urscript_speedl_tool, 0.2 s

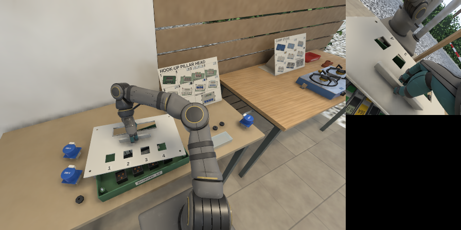R -167 531 391, -2 100 7, 26 7 -96, 3, tips 13 27 106, 18 43 105, 3 43 104. Base. Camera 663, 0 70 71, 100 0 0

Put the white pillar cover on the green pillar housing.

speedl(in_tool([0.016, 0.065, 0.032, 0.01, -0.03, -0.45]), a=5)
rq_move(255)
set_thumb([0.000, 0.000, 0.000])
set_index([0.000, 0.000, 0.000])
set_middle([0.000, 0.000, 0.000])
set_base([0.000, 0.000, 0.00])
